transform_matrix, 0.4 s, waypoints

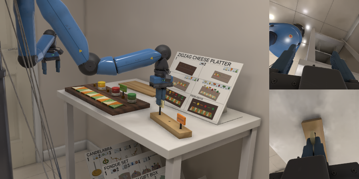R 556 -347 87, 0 0 -100, 100 -6 0, 7. L 252 461 92, 0 0 -100, 94 34 0, 85. Base. Camera -188 -1522 520, 45 86 -26, 89 -46 2
right matrix: 0.062 0.998 -0.001 0.556 0.998 -0.062 0.000 -0.347 0.000 -0.001 -1.000 0.087; gripper: 0.007
left matrix: -0.342 0.940 -0.001 0.252 0.940 0.342 0.003 0.461 0.003 0.000 -1.000 0.092; gripper: 0.085
base: 0.000 0.000 0.000

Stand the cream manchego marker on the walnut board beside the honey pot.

right matrix: 0.047 0.999 0.002 0.559 0.999 -0.047 -0.001 -0.316 0.000 0.002 -1.000 0.144; gripper: 0.004
left matrix: -0.342 0.940 -0.001 0.252 0.940 0.342 0.003 0.462 0.003 0.000 -1.000 0.092
